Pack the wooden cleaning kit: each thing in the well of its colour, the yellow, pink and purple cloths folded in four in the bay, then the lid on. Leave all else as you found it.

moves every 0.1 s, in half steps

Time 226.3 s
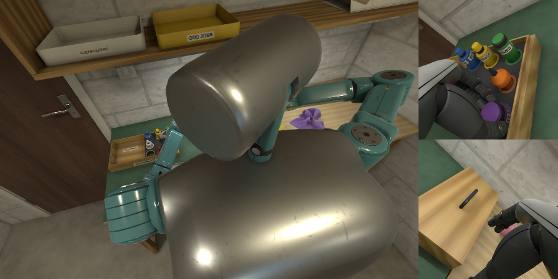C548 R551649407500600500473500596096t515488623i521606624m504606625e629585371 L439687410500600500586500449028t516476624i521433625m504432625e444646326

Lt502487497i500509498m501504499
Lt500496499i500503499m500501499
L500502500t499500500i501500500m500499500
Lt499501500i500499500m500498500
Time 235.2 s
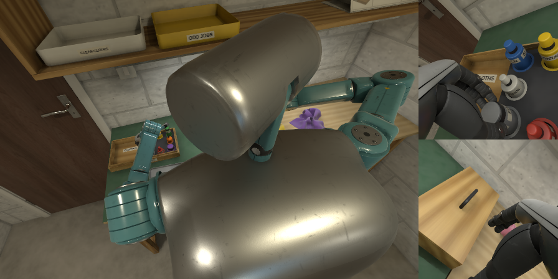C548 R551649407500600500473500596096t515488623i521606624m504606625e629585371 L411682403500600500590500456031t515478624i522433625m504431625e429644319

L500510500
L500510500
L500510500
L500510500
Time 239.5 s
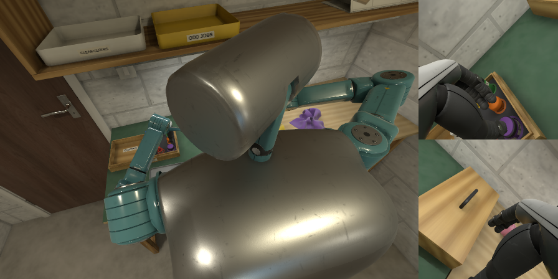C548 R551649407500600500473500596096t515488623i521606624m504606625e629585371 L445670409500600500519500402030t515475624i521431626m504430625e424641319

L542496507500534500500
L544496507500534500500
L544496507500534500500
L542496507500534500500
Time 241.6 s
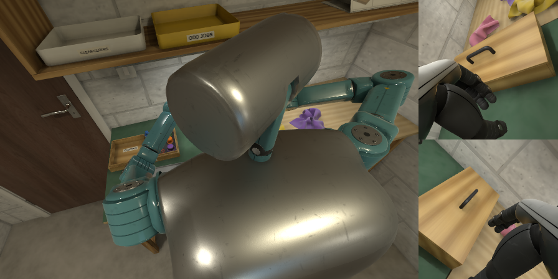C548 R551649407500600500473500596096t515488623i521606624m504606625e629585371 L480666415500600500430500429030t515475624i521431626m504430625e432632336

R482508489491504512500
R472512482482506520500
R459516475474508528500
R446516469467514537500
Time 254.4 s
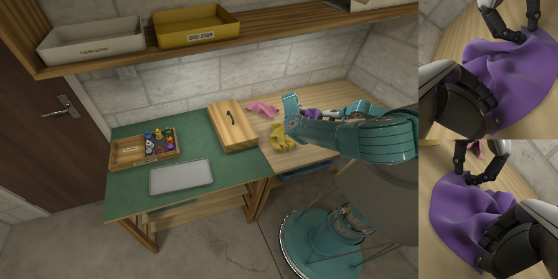C548 R653696444500600500458499591011t515535623i521560624m504561624e729651388 L618696458500600501417501444012t516466623i521439624m504439624e582633379

R500506500t499495502i501504501m500502501 Lt500502501i500498501
Rt500497501i500503501m500502501 Lt500497500i500503500m500501500
R502506501t500502500i500499500m500500501 Lt500493498i500505499m500503499
Rt501504499i500497499m500499500 L499506498t500494499
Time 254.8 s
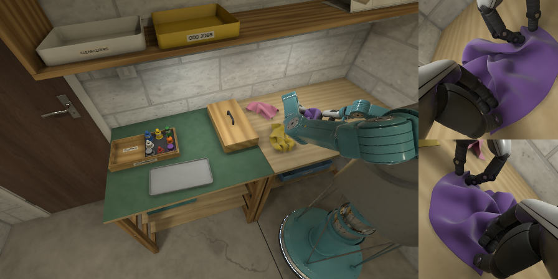C548 R653696444500600500458500591011t515535623i521561625m504562625e728651388 L618696458500600500417500444006t516462623i521442624m504440624e582633379

Rt501509497i500494498m500497499 Lt501493497i500505498m500503499
Rt501513496i499492498m500496499 Lt500496499i500503499
Rt502518493i499489496m500494498 L498506499t501491497i500506498m500503499
Rt502516493i499489496m500495498 Lt501489496i500507498m500504499
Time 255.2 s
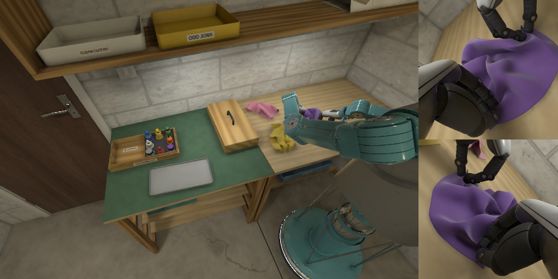C548 R653696444500600500458500591000t516543621i521557623m504557623e729651388 L618696457500600500417500444000t516459622i521444623m504443623e582633379

Rm500495498 Lt501489496i499508498
R500506500t501512495i500491497m500497499 Li499507498
Rt501510496i500492497m500498500 Lt501492497m500501500
Rt501508497i500493498m500499500 Lt501494498i500505499
Rt501510497i500492498 Lt501492497i500506498m500501500
hold
Rt502518492i499487495m500496498 Lt502484494i499511496m500504499
Rm500495499 Lt502483493
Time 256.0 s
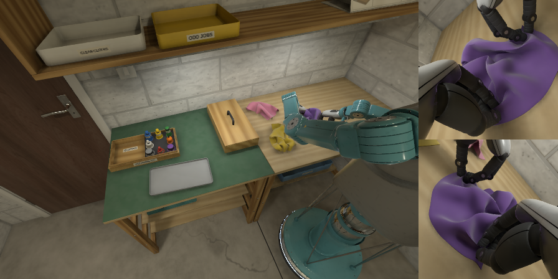C548 R653696444499600500458499591000t516543622i521556624m504555623e729651388 L618696457500600500417501444000t516459622i521445624m504446623e582633379

Rt503523488i499483492m500493497 Lt503476489i499516493m500506497
Rt503525487i500482492 Lt503474487i499518492m501507497
Rm501494497
Ri497482492 Li499519491
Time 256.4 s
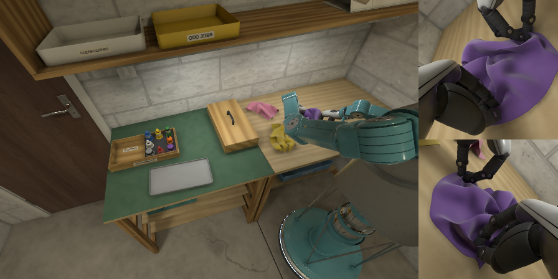C548 R653697444500600500458500591000t516545621i528552623m504553623e729651388 L618696458500600500417501444000t516458622i521445624m505447623e582633379

R501504498t503524488i493486494m501494498 Lt503473486m500507497
hold
R500506500m500493497
Rt504524487i495484492m500492496 Li499520491
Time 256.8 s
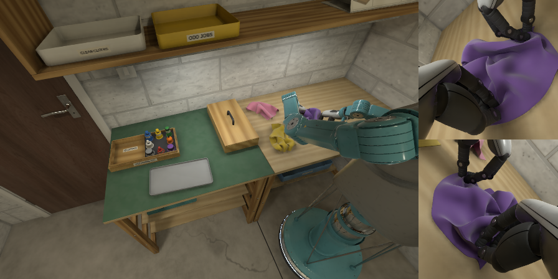C548 R653696444499600500458500591000t514546622i524553624m504554623e728651388 L618696457500600500417501444000t516458622i521445624m504448623e582633379

Ri495483492
hold
hold
R502504501 L498504499m500507497
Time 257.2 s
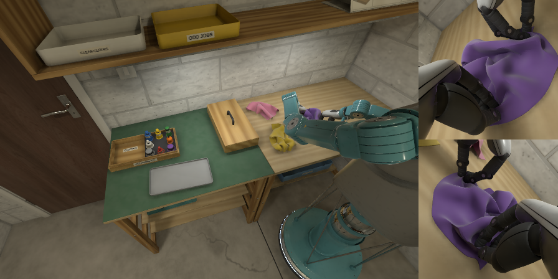C548 R653696444500600500458500591000t514546622i525552624m503554623e728651388 L618696457500600500417501444000t516458623i520445624m504448623e582633379

R502500501 L497500497499498502500
R502492501501502498500m501491496 L497494495499494502500t504472486
R502484501 L498486493500490500500i500520491
R502480501500502500500t505525487 L498480493500490500500
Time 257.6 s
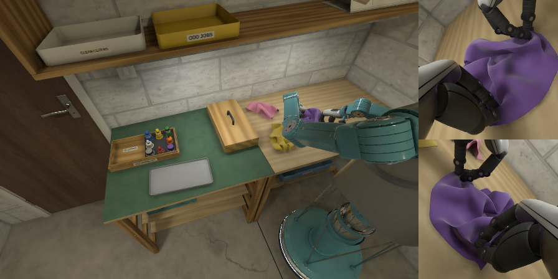C548 R653694444500600500459500591000t514546622i525552624m503554624e729651388 L618694456500600500420500440000t515458623i519445625m503449623e580635377

R502478501498502499500 L498478493500490500500i500521490m501507496
R504474501 L498474491498486499500t504471485
R505468503500504500500 L497468487498480499500
R510464503500506500500 L498464485500476500500
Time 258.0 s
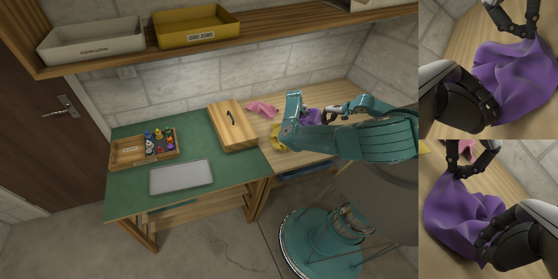C548 R654688445500600500461500592000t514546622i525552624m503554624e729650389 L617688454500600500428499430000t515458623i520445625m503449623e575637373

R512462503 L496462484500474500500
R511460505501504498500 L496462482500474500500
R511460505501504498500 L498460483500474500500
R510468503500504500500 L498468485500480500500
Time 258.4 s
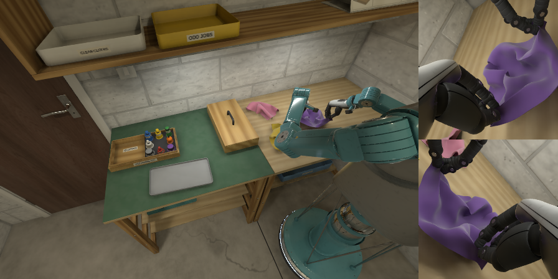C548 R657679445501600500464500593000t514546622i525552624m503554624e729649391 L617679450500600500443500418000t515458623i520445625m503449623e571640368

R506480502 L498478491500486500500
R502490501 L499490496
hold
hold
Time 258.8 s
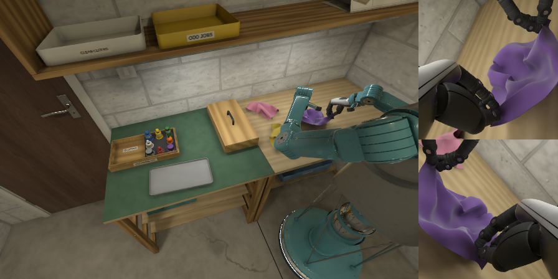C548 R657677445501600500464500593000t514546622i525552624m503554624e730648392 L616677449500600500446500416000t515458623i520445625m503449623e570640367

R500498500 L500500500498498499500
R502490501500502500500 L501490496500492500500
R506480502 L500478494500486500500
R510468503500502500500 L499468487500478500500
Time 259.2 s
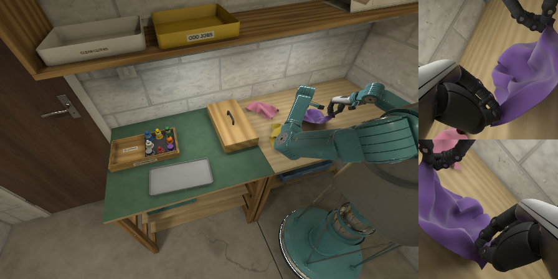C548 R658674446501600500465500594000t514546622i525552624m503554624e730648393 L616674448500600499453499412000t515458623i520445625m503449623e570641366

R514458504500504500500 L500458484500472500500
R514454502500504500500 L501454482500468500500
R512454501500504500500 L500454484500468500500i499521490
R512452503500504500500e503484521 L500454484500468500500
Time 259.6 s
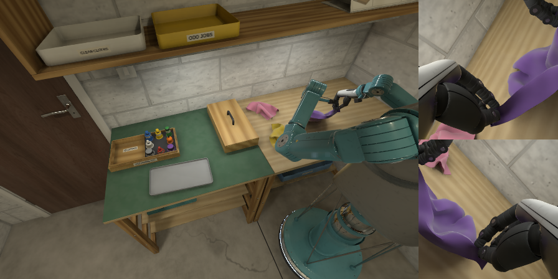C548 R661664446500600500468500595000t514546622i525552624m503554624e730646395 L616664445500600500475500403000t515458623i521445625m503448623e571642365

R512452501 L501452482499468502500e501490513
R514454502500504500500 L503452480498470501500e493482519
R513454499 L501454482498474499500e497484520
R509454498498502499500 L503454482500478500500e497482520
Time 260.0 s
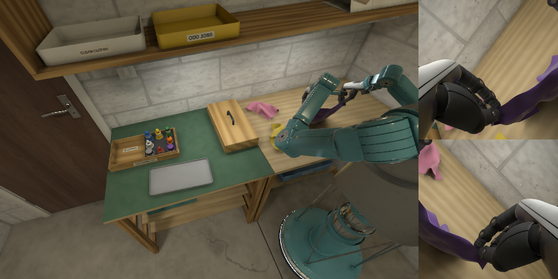C548 R664654446500600500470500595000t514546622i525552624m503554624e730643400 L617654440501600500496500400000t515457623i522446625m503449623e571639368

R509454498498502499500 L503454480500480500500e492476523
R509454498500502500500 L504454478499480502500e491470527
R509454496 L504454478498480499500e492468529
R509454496500502500500 L504454478498480499500e494466530
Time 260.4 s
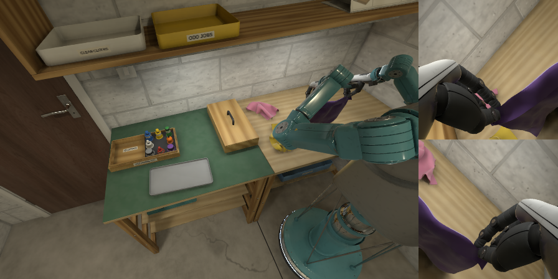C548 R666644446500600500471500596000t514546622i525552624m503554624e729640404 L618644436501600500511500401000t515457623i522446625m503449623e569634373

R507454496 L504454478498482499500e497464528
R507454496501502498500 L503454480500482500500e496460530
R507456496501502498500e513458537 L503456480499482502500e489448534
R505468497498502499500e526452536 L502466486499486502500e482446528
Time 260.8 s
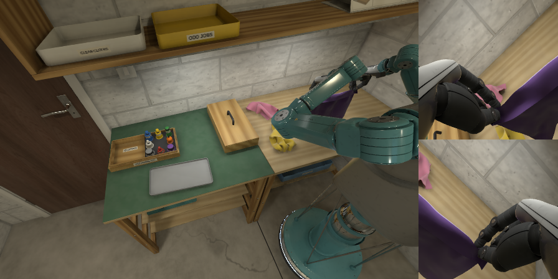C548 R667634445500600501472499596000t514546622i525552624m503554624e728635410 L618634431500600500525500403000t515457623i522446625m503449623e568625380

R506482500e519466522 L502480492498492499500e482454520
R502492499e508488508 L501492496498496499500e487474509
L499498498
hold
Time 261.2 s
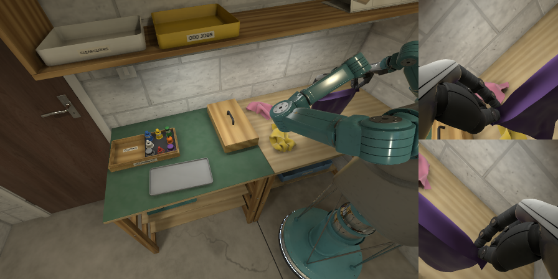C548 R668633444500600500473500596000t514546622i525552624m503554624e730630413 L618633431500600500527500404000t515457623i522446625m503449623e565618383

hold
hold
hold
hold
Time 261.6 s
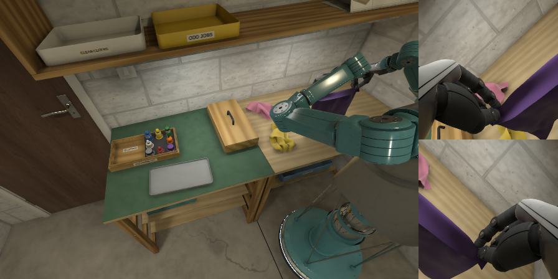C548 R668633444500600500473500596000t514546622i525552624m503554624e730630413 L618633431500600499527499404000t515457623i522446625m503449623e565618382

hold
hold
hold
hold
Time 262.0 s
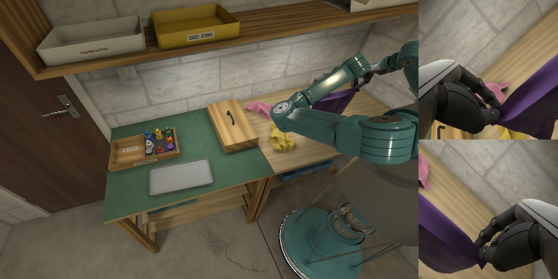C548 R668633444500600500473500596000t514546622i525552624m503554624e730630413 L618633431500600499527499404000t515457623i522446625m503449623e565618382

hold
hold
hold
hold
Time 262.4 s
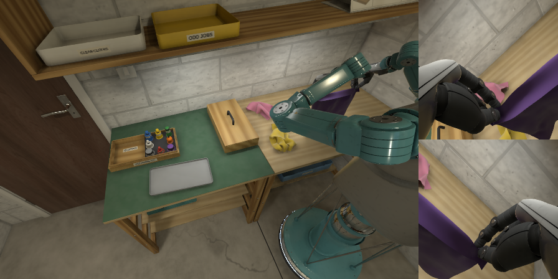C548 R668633444500600500473500596000t514546622i525552624m503554624e730630413 L618633431500600499527499404000t515457623i522446625m503449623e565618382

hold
hold
hold
hold
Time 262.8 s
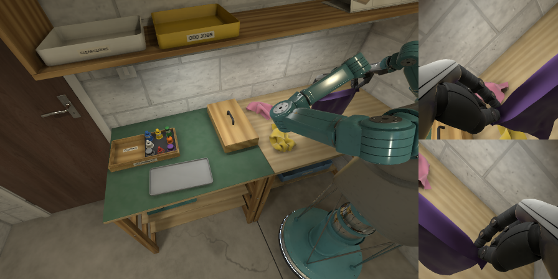C548 R668633444500600500473500596000t514546622i525552624m503554624e730630413 L618633431500600499527499404000t515457623i522446625m503449623e565618382

hold
hold
hold
hold
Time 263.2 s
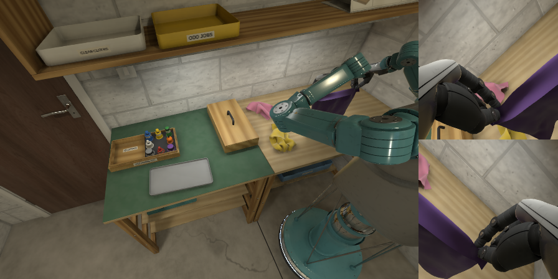C548 R668633444500600500473500596000t514546622i525552624m503554624e730630413 L618633431500600499527499404000t515457623i522446625m503449623e565618382

hold
hold
hold
hold
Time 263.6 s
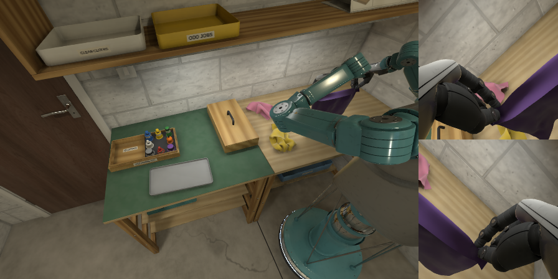C548 R668633444500600500473500596000t514546622i525552624m503554624e730630413 L618633431500600499527499404000t515457623i522446625m503449623e565618382

hold
hold
hold
hold
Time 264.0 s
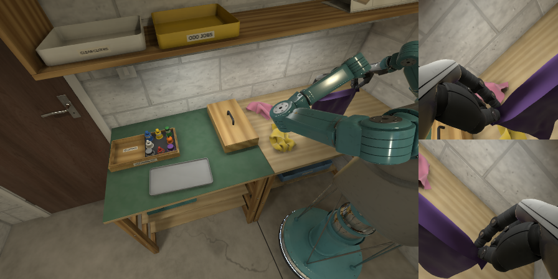C548 R668633444500600500473500596000t514546622i525552624m503554624e730630413 L618633431500600499527499404000t515457623i522446625m503449623e565618382

hold
hold
hold
hold
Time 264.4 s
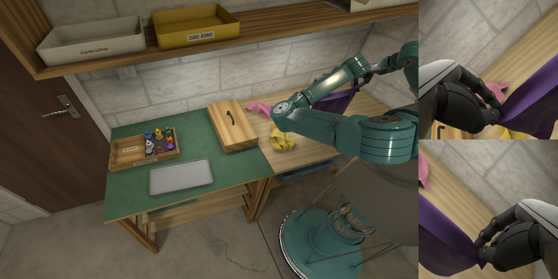C548 R668633444500600500473500596000t514546622i525552624m503554624e730630413 L618633431500600499527499404000t515457623i522446625m503449623e565618382

hold
R497502510 L497502510
R494506521e509488506 L494506521e489486501
R491510535e513480512 L489510534e482478504
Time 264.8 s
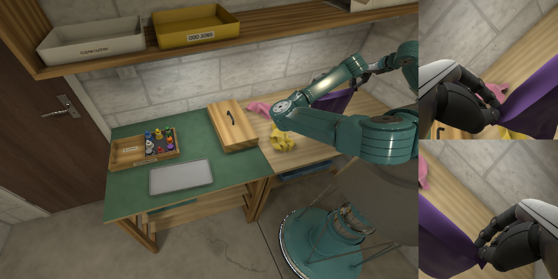C548 R667634448500600500473501596000t514546622i525552624m503554624e731629414 L618634434500600499527499404000t515457623i522446625m503449623e564617383

R489512543e506484510 L487512542e487482503
R488514546 L486514544
R488514546502500501500 L488512546
R488514544 L488514546
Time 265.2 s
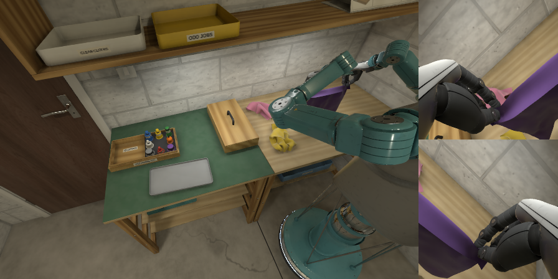C548 R664637457501600500473500596000t514546622i525552624m503554624e730627415 L615637443500600499527499404000t515457623i522446625m503449623e563614383

R486514544 L486514546
R486514546 L486514546
R488514546 L486514546502500499500
R488514546 L488514546
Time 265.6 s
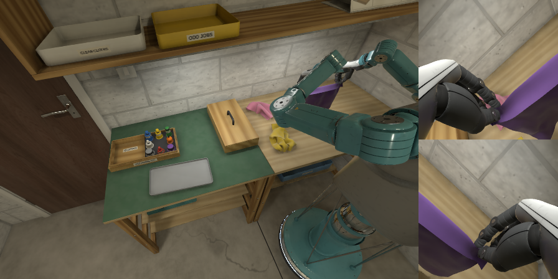C548 R661640467500600500473500596000t514546622i525552624m503554624e727626417 L612640453500600499527499404000t515457623i522446625m503449623e564614384

R486514544 L488514544
R491520535 L489520534502500501500
R494526523 L491526525
R498528506 L498528506
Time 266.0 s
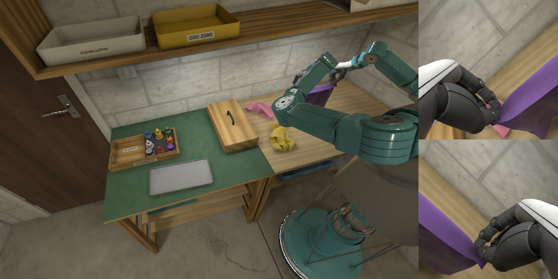C548 R659645474500600500473500596000t514546622i525552624m503554624e724626418 L610645460500600500527500404000t515457623i522446625m503449623e566614385

R503526490 L503526488
R505524481 L505526481
R506522479501500502500 L506524479e490512491
R506524477 L506522477
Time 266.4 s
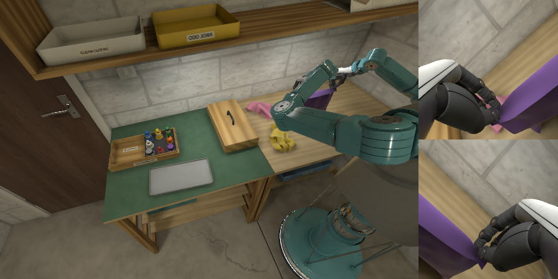C548 R660650470499600501473499596000t514546622i525552624m503554624e726629415 L611650456500600500527500404000t515457623i522446625m503449623e565617383

R506522477 L506520477
R507522475 L507522475
R508524471 L507524473
R508524469 L508526469
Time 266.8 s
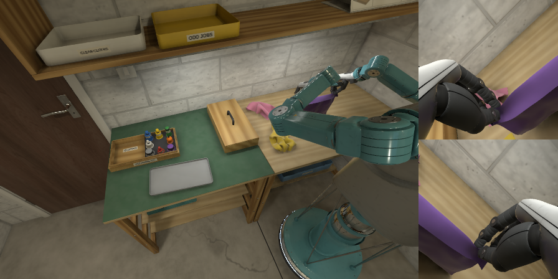C548 R662655464499600501473499596000t514546622i525552624m503554624e730633411 L612655450500600500527500404000t515457623i522446625m503449623e564621380

R508524469e521508483 L508524469
R508526469e519510482 L508524469
R508524469e511518476 L508524469
R508524469e509522473 L509526467
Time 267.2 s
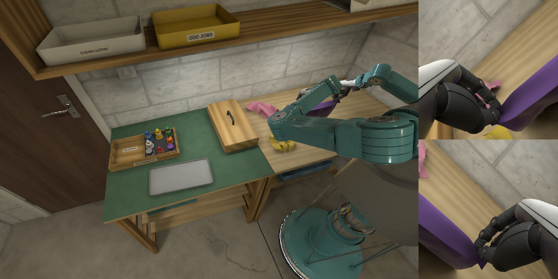C548 R663660457499600501473499596000t514546622i525552624m503554624e734636407 L614660444500600500527500404000t515457623i522446625m503449623e563625377

R508524469 L509524467
R511524468 L508524469
R509524467 L508524469
R508524469 L508524469
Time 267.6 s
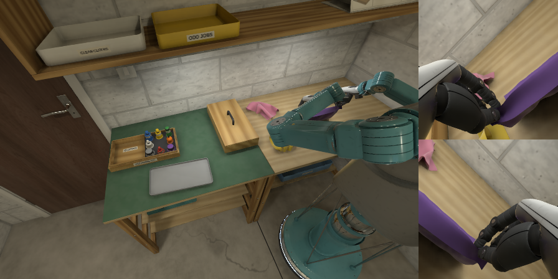C548 R665665451499600501473499596000t514546622i525552624m503554624e737639401 L616665437500600500527500404000t515457623i522446625m503449623e562629373

R508524469 L509524467
R508524469 L509524467
R509524467 L509524467
R509524467 L508522469e497510487
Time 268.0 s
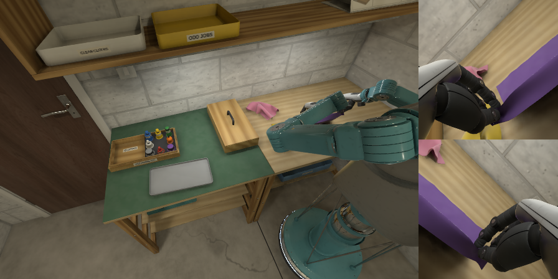C548 R667671444499600501473499596000t514546622i525552624m503554624e741641396 L618671430500600500527500404000t515457623i522446625m503449623e561633370

R509522467 L509522467e497510489
R509520465 L509520465
R509518465 L509518465
R511516466 L509518465
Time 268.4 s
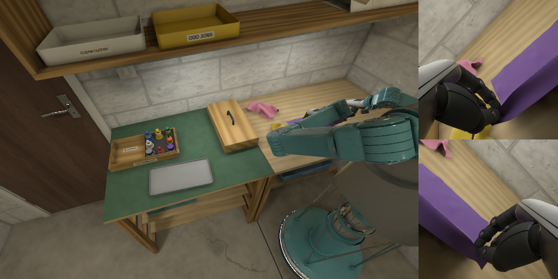C548 R670675436499600501473499596000t514546622i525552624m503554624e745643391 L620675422500600500527500404000t515457623i522446625m503449623e561635367

R510516463 L510516463
R510516463 L510516463
R510516463 L510516463
R510516463e517498482 L509516465
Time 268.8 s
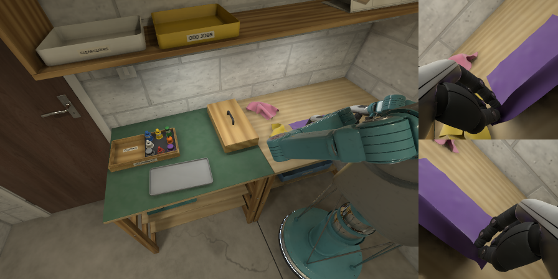C548 R672678428499600501473499596000t514546622i525552624m503554624e748644386 L623678414501600500527500404000t515457623i522446625m503449623e561639363

R509516465e517496482 L509516465
R509518465 L510518463e506518477
R509516465 L509516465
R507510473 L507512473
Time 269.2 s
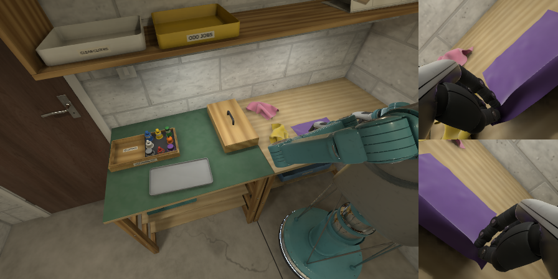C548 R674682421499600501473499596000t514546622i525552624m503554624e752643381 L625682407500600500527500404000t515457623i522446625m503449623e562642358

R504506485 L504506486
R502504494 L502502494
hold
hold
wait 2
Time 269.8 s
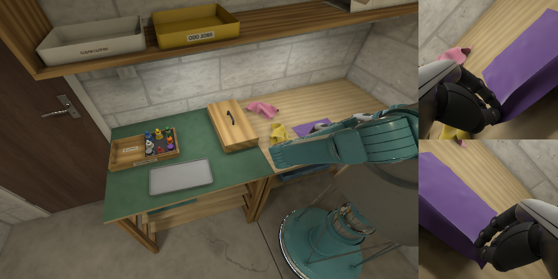C548 R674682420499600501473499596000t514546622i525552624m503554624e753643380 L625682406500600500527500404000t515457623i522446625m503449623e563643357

R498498508 L498498508
R498496516 L496496515
R496492524499500498500 L495494526
R492492531 L494492531
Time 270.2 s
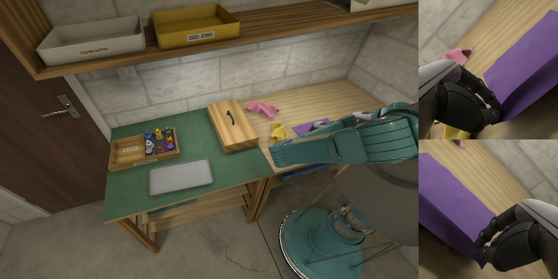C548 R674681423500600500473500596000t514546622i525552624m503554624e751643382 L624681409500600500527500404000t515457623i522446625m503449623e563642359

R491492535 L493492533
R493492535 L493492533
R493494533 L491494533
R493496535 L493496533
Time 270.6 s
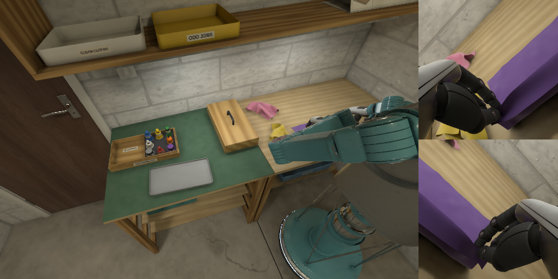C548 R672680430501600500473500596000t514546622i525552624m503554624e748644386 L623680416500600500527500404000t515457623i522446625m503449623e563640361

R493500535 L493500535e500486516
R493502535 L491502535
R493504535 L491504533
R491504535 L493506533
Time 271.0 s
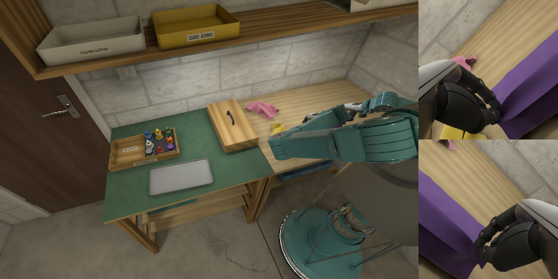C548 R670680438501600500473500596000t514546622i525552624m503554624e745643390 L621680423500600500527500404000t515457623i522446625m503449623e563638364

R491506533 L491508533
R494510530 L492508531
R495512526 L493510525
R493512525 L494512523
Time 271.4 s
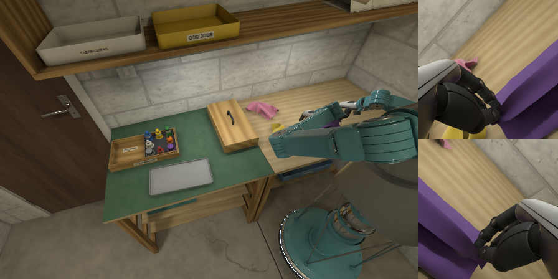C548 R668682444501600500473500596000t514546622i525552624m503554624e742643392 L619682430500600500527500404000t515457623i522446625m503449623e564637366

R494512523 L496514522
R496514522 L494514521
R497516520e493498511 L494514521
R495516519 L495516519
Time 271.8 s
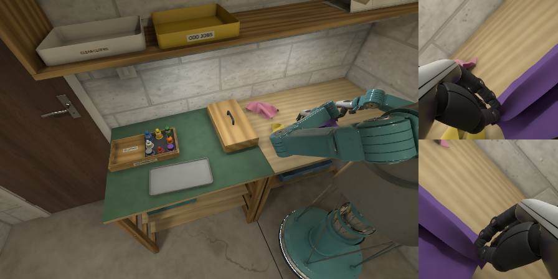C548 R667685449501600500473500596000t514546622i525552624m503554624e740643394 L618685435500600500527500404000t515457623i522446625m503449623e565637367

R495516519 L495516517
R496516515 L496514515
R496514514 L496514514
R497512512 L497514512
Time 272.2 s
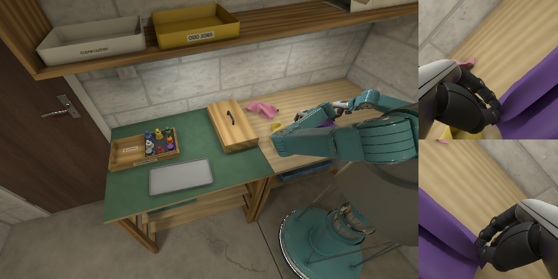C548 R666689453501600500473500596000t514546622i525552624m503554624e738644395 L617688438500600500527500404000t515457623i522446625m503449623e566637368

R497514512 L497514510
R497514510 L497514510
R497514510 L497514510
R497514510 L498514508
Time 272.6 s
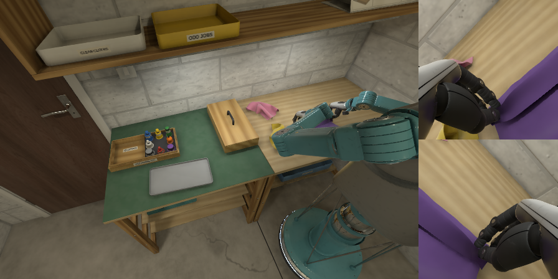C548 R666691455500600500473500596000t514546622i525552624m503554624e736644395 L616692440500600500527500404000t515457623i522446625m503449623e567638368

R498510508 L498510506e502496507
R499506504 L499506504
hold
hold
